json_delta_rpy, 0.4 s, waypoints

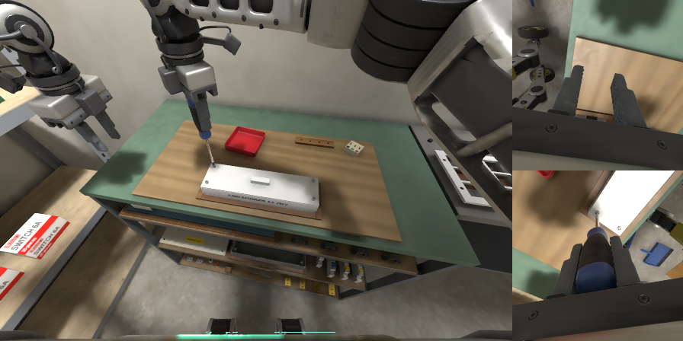R 456 117 211, 0 0 -100, -80 -60 0, 29. L 441 339 169, 0 0 -100, 98 -19 0, 33. Base. Head 0 50. Camera 117 0 451, 64 0 -77, 0 -100 0

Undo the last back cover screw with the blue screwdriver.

{"right": {"position": {"x": -0.1, "y": 0.8, "z": -0.1}, "rotation": {"roll": 0.0, "pitch": 0.0, "yaw": -51.4}, "grip": 0.00}, "left": {"position": {"x": -0.3, "y": 0.0, "z": -0.4}}, "base": {"forward": -0.2, "left": 0.0, "turn_left": 0.0}, "head": {"pan": 0.0, "tilt": -0.1}}
